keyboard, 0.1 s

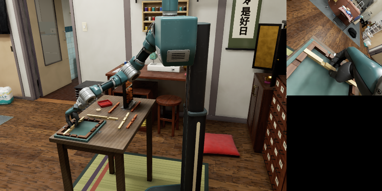R -426 650 1252, 0 100 4, -97 -2 26, 8, tips 16 34 124, 24 57 125, 7 56 125, -10 43 56, -22 42 51. Base. Camera 1440, -1 35 94, 100 2 0

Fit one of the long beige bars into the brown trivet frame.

> f1 x8
